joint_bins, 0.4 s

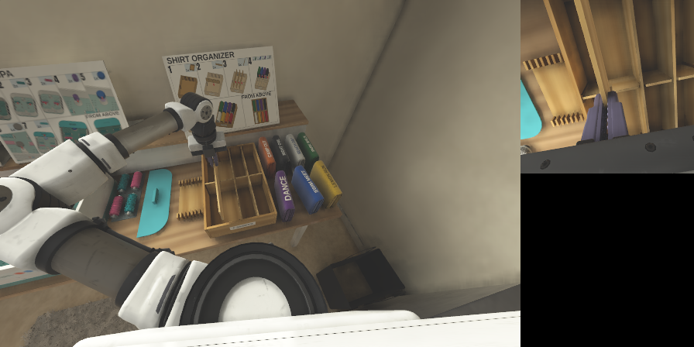R joints -74 103 90 113 80 83 131, 682 135 169, 4 1 -100, 18 -98 0, 4. Torso joints 637. Base. Camera 245 -5 642, 62 -4 -78, -7 -100 0

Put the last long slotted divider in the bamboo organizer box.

128 123 136 131 136 122 125 0 128 128 128 128
